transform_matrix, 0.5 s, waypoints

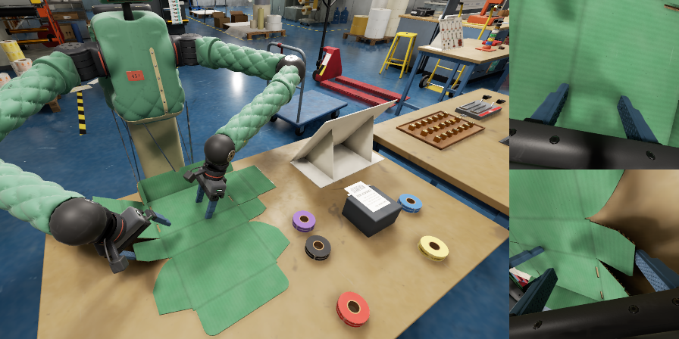R 903 -176 60, -26 45 -86, 12 -87 -49, 110. L 822 -1 17, 1 -34 -94, -100 -3 0, 70. Base. Camera 1384 -137 611, -68 39 -62, 49 87 1
right matrix: 0.959 0.115 -0.259 0.903 0.224 -0.867 0.446 -0.176 -0.173 -0.486 -0.857 0.060; gripper: 0.110
left matrix: 0.028 -1.000 0.013 0.822 -0.939 -0.030 -0.342 -0.001 0.342 -0.002 -0.940 0.017; gripper: 0.070
base: 0.000 0.000 0.000

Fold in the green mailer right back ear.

right matrix: 0.988 0.073 -0.139 0.902 0.140 -0.816 0.560 -0.139 -0.073 -0.573 -0.816 0.099; gripper: 0.095
left matrix: 0.023 -1.000 0.015 0.821 -0.939 -0.027 -0.344 -0.002 0.344 -0.007 -0.939 0.006
